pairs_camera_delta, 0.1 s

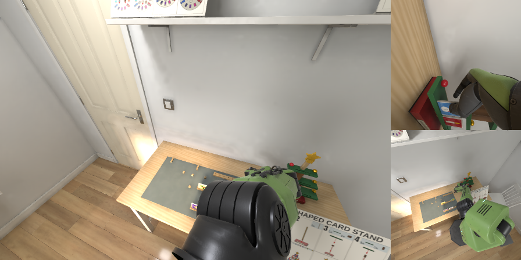R 491 313 832, 77 61 19, 38 -67 64, 7, tips 15 31 124, 15 63 126, 6 43 74, -10 40 66. Base. Head -60 39. Camera 879, 0 -78 -63

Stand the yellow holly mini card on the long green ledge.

position x=+0 y=+0 z=+0 rotation rx=+0.2 ry=+0.0 rz=-0.3 grip=+1 thumb thumb_x=+0 thumb_y=+0 thumb_z=+0 index index_x=+0 index_y=+0 index_z=+0 middle middle_x=+0 middle_y=+0 middle_z=+0 ring ring_x=+0 ring_y=+0 ring_z=+0 | base forward=+0 left=+0 turn_left=+0.0 | head pan=+0.1 tilt=+0.0
